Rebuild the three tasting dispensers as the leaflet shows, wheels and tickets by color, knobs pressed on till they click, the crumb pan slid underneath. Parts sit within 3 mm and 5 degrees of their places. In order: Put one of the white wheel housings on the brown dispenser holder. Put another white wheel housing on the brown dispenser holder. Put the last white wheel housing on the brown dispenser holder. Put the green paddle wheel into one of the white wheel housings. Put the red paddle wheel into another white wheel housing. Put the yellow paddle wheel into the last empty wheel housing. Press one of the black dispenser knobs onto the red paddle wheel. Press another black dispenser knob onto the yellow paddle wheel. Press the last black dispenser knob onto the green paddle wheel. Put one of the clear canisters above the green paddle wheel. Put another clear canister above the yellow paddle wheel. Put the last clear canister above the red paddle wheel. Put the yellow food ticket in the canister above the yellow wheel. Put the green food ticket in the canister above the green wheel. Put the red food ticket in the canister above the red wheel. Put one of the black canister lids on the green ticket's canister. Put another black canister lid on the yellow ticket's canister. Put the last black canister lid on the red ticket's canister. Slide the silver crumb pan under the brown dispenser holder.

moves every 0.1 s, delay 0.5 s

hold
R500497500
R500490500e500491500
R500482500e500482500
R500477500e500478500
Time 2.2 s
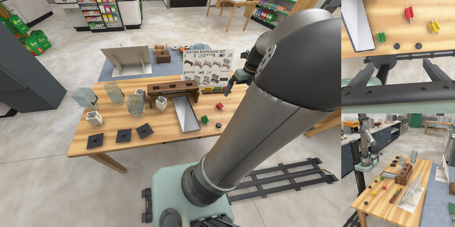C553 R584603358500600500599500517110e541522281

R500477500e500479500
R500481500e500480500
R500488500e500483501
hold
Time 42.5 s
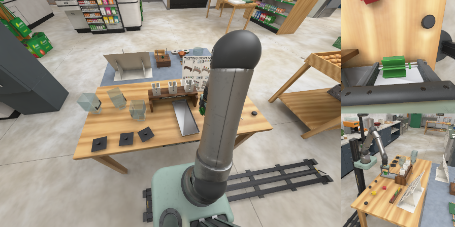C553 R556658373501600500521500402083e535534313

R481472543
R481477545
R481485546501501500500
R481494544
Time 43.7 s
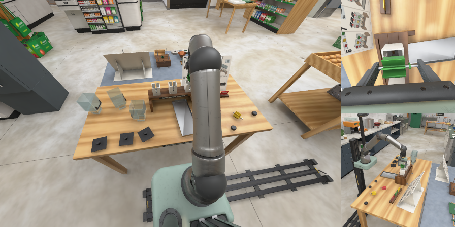C553 R535628421501600500517500401083e526550333

R500514500
R500516500
R500518500
R500520500
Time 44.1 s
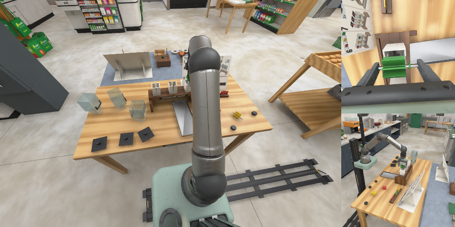C553 R534629422501600500517500401083e526551334

R500521500
R500522500
R500520500
R500516500
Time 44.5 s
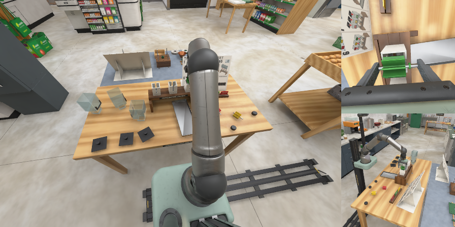C553 R534635422502600500516500401083e525552335

R500509500
hold
R500500500
hold
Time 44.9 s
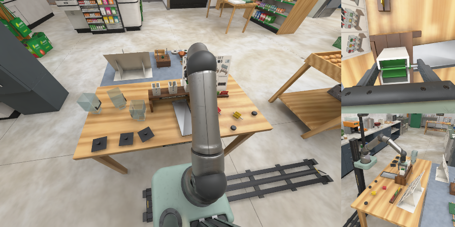C553 R534644422502600500516500401083e525555337

R500500500500500500511
hold
hold
hold
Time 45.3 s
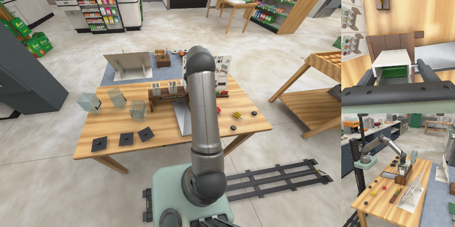C553 R534649422502600500516500401083e525556338

hold
hold
R500487500
R501474500
R503464500500499500500
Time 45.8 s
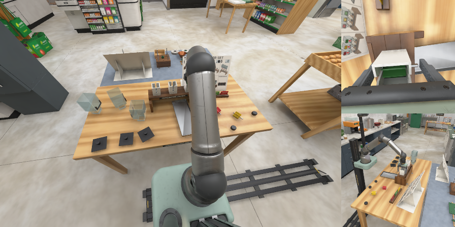C553 R534649422502600500516500401094e525556338

R508463502
R518472504500498500500
R528485504500497500503
R539500501499497500500
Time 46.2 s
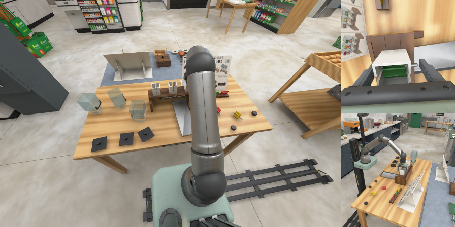C553 R534648422502600500516500401094e525556338

R546512497499497501504
R548520492500496501500
R546525487500496500500
R542527483500497500500
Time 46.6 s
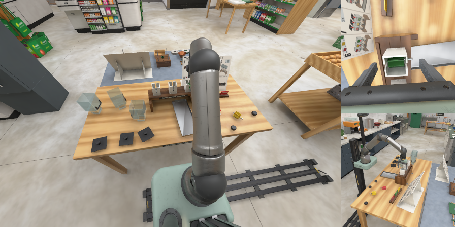C553 R537633423502600501517500401094e527552335

R540528480500497500503
R538529476500496500500
R535530474500496500500
R533531472500496500500
